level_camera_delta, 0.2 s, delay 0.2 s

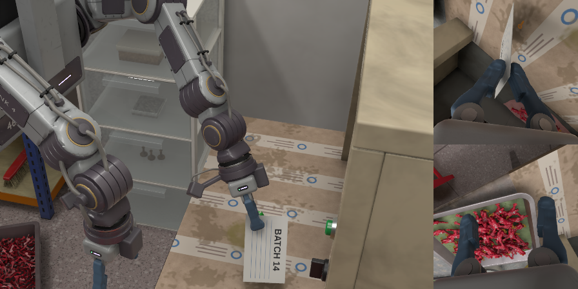R -145 745 621, 0 100 0, 42 0 91, 72. L 80 815 795, 34 84 -43, 3 45 90, 2. Base. Camera 936, 1 63 78, 100 -1 0

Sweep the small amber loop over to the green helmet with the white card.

R500500500500500500500 L498506495499496500498 B500500500
